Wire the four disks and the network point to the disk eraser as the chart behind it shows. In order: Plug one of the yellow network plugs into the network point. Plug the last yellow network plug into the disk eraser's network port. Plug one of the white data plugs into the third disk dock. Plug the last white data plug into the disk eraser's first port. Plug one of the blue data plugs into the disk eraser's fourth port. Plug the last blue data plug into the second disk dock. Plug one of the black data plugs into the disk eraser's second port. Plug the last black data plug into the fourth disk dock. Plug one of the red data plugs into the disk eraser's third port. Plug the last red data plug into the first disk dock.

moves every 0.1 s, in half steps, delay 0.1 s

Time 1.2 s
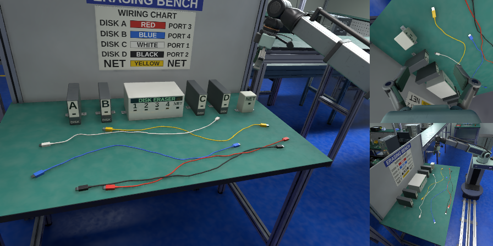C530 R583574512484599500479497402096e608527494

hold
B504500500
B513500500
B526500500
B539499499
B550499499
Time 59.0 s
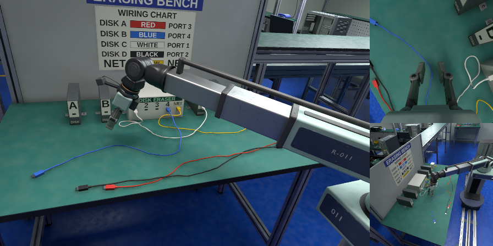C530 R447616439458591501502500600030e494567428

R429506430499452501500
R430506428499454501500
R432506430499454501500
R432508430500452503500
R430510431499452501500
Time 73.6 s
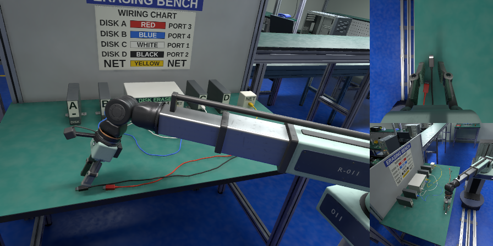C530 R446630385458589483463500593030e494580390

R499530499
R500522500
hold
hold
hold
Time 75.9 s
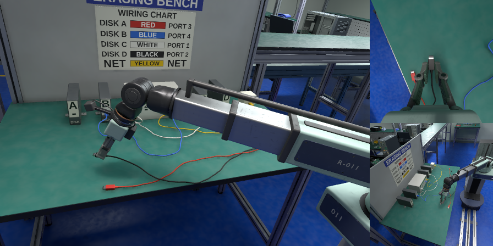C530 R456618410455589505513501599014e504570399

R544492596500548500500
R545494598501548499500
R544498599501546499500
R544498599501546499500
R542500598500546500500
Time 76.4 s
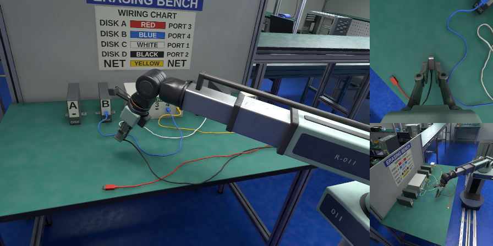C530 R464617428459589519543500590014e511569409

R544500599500548500500
R541502599500548500500
R541504599501548499500
R538506599501548499500
R537506601503546500500
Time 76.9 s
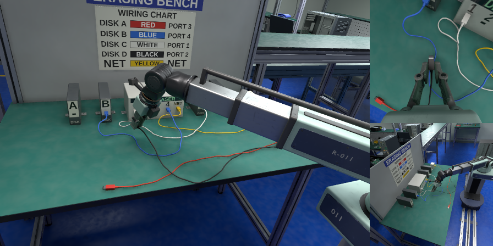C530 R473617450468589532571500570014e513569421

R532508602501546501500
R530512603500546500500
R521518600500546500500
R511522593501544499500
R499522574501534499500
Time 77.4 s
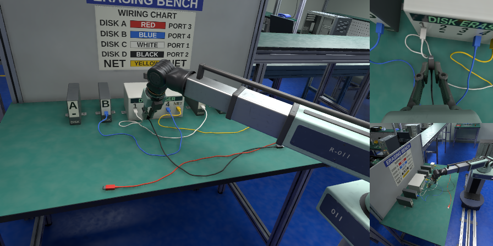C530 R478621473482589541592500540014e511572436

R493520554500524500500
R494514530
R498506514500506500500
R500502503
hold
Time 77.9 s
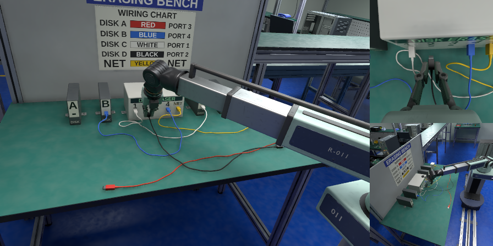C530 R477623478485589543595500532014e507574441

hold
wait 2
R495500514
R492500528
R491500533
R494500527
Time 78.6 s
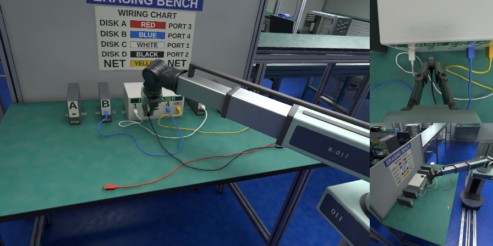C530 R476623482485589543595500532014e506574444

R493500519
R495500517
R493500519503500500500
R492500520
R492502523504500501500
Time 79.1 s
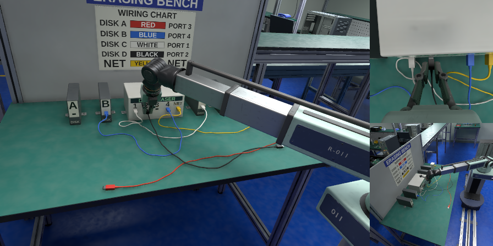C530 R475623484486589543595500532014e504574447

R491502524506500503500
R491502524
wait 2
R495502511
R497500506501500501500
R500500500
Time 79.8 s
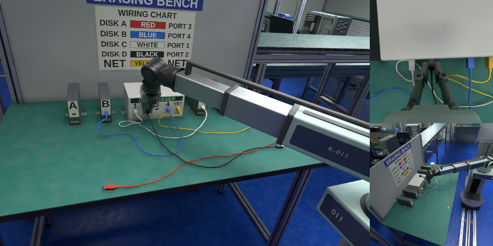C530 R475623486485589543595500532014e504574448

R501500496500500500500
hold
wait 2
R500500500
R500500503500500500516
hold
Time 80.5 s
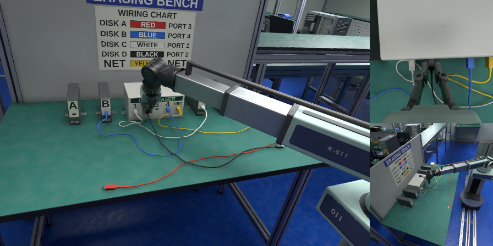C530 R475623486485589543595500533014e504574448

hold
R499500501
hold
hold
R500496500
R503484491
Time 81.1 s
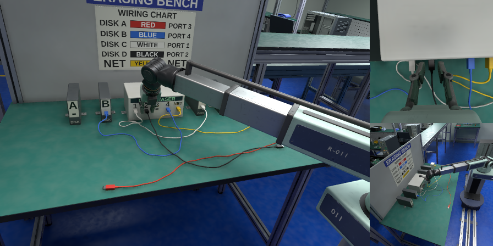C530 R475623486485589543595500533030e504574448

R507468481
R513448463
R518436446
R524434431
R525442427
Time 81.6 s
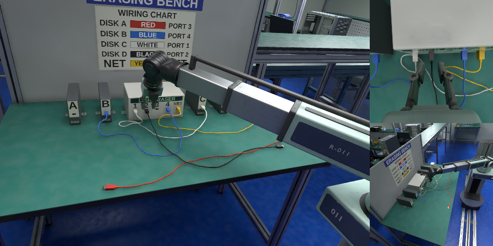C530 R477613478485589543595500533030e507565441

R522458439
R516474454
R508486474
hold
hold
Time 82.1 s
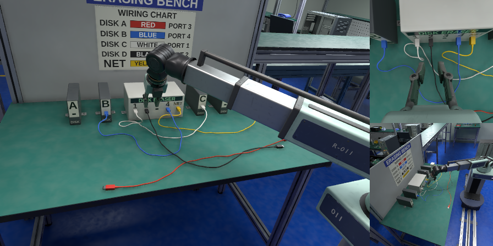C530 R481607469485589543595500533030e511560432

hold
B498500500
B492500500
B479500500
B464501500
B452501500
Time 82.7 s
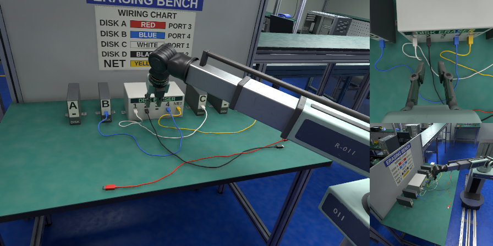C530 R486607470485589543595500533030e519560435

B444500500
B440500500
B441500500
B446500500
B456500500
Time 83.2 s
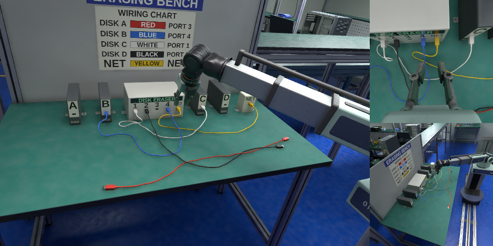C530 R515607480485589543595500533030e547560445

B468500500
B483500500
hold
hold
hold
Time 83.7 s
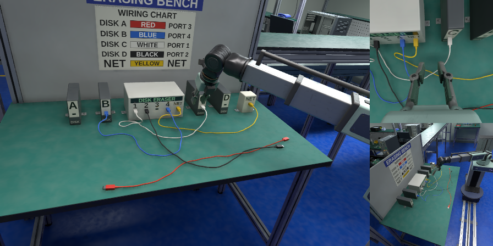C530 R526607484485589543595500533030e556560448

hold
hold
R515502495500508500500
R532504489500516500500
R555508483499528499500
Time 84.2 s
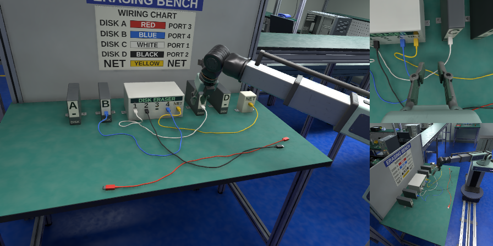C530 R527607483487589544596500529030e557560447

R570510478497538500500
R580512477497544500500
R584514475497548500500
R583514474497548500500
R583514474497548500500
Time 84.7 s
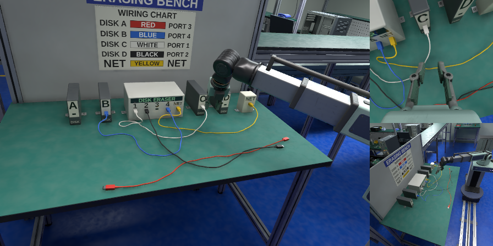C530 R544610479500590544600501499030e565562442

R583512474497548500500
R584512475497548500500
R584512475497546500500
R583512474497546500500
R583514474497546500500
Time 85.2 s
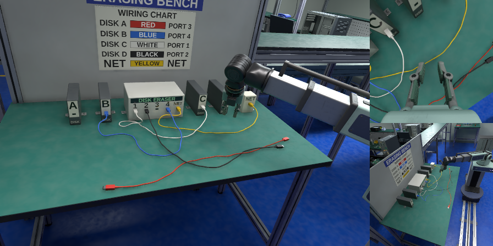C530 R563613473515591539592501462030e575564439

R583514474497548500500
R583514474497548500500
R583514474497548500500
R583516474497548500500
R583518474497546500500
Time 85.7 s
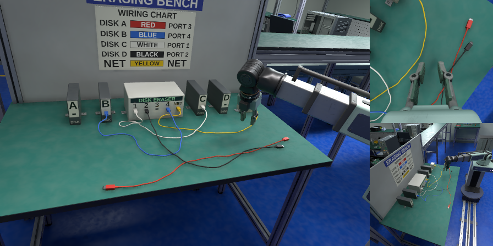C530 R581616467527592530573500432030e586567438

R583518474499546501500
R581520472499546501500
R580522474499548501500
R580524477499548501500
R576528478499546501500
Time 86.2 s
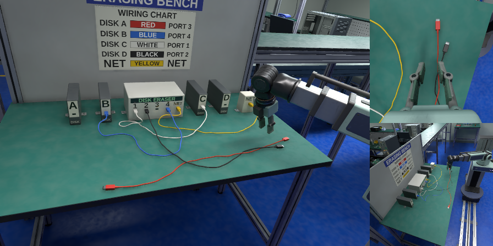C530 R598620462534592518546500411030e598570438

R569530480499542501500
R555530486499534501500
R537526491499524501500
R520518497499514501500
R507510498
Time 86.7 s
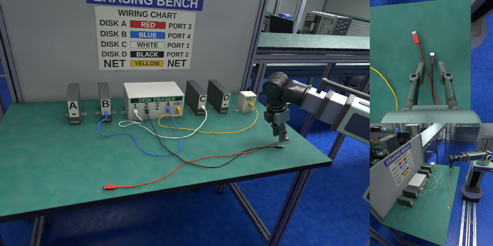C530 R607626460536593510527500404030e607575439

R501504499500502500500
R500500500
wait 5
R499500499
R496500499
hold
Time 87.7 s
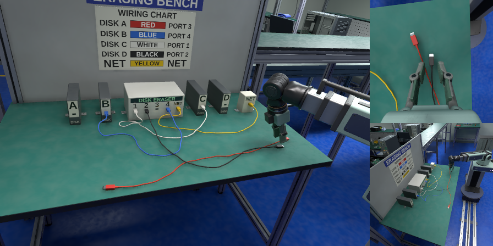C530 R607626460536593510526500404030e607575439

hold
R500500500
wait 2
R506514503
R511530503500502500500
R511538503
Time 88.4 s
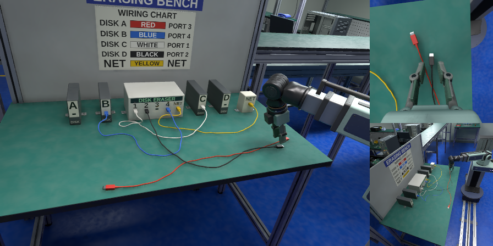C530 R608628460536593510526500403030e607577439

R506538500
R501530501
R500522500
hold
hold
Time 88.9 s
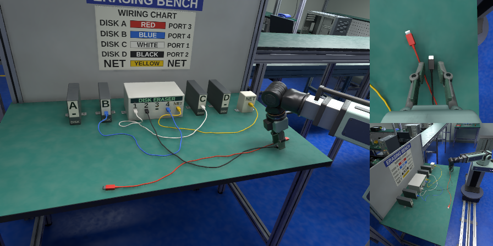C530 R609634460536593510525500403030e608582439

hold
R500500500500500500470
hold
hold
hold
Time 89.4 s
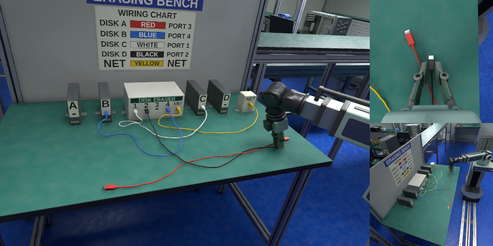C530 R609634460536593510525500403014e608582439

hold
hold
R499484501500494500500
R497466503500486500500
R493448507500472500500
R486440515500462500500
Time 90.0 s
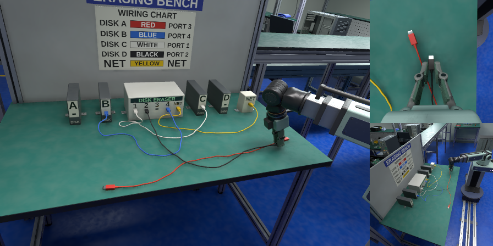C530 R608628461535593513535500406014e608578438

R477440525501456499500
R468446533501454499500
R459458541501452499500
R453466546500452500500
R450476549500452500500
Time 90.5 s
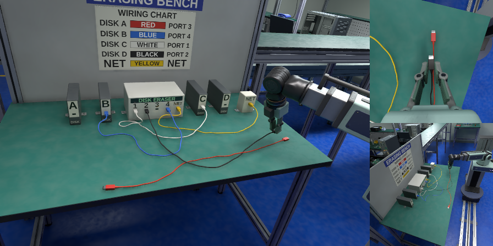C530 R601619467530593523562500421014e604569439

R449482554500452500500
R449488554500452500500
R448492552500452500500
R448496552500452500500
R446500554500452500500
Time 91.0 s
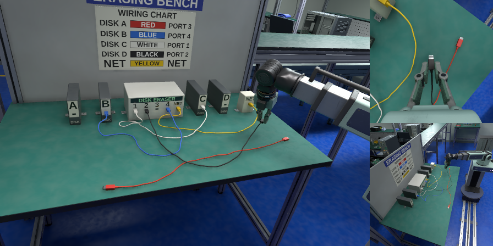C530 R589616479519593533587499451014e599567445

R446502554500452500500
R446502554501452501500
R449504554501454501500
R450504555500454500500
R452506556500452500500
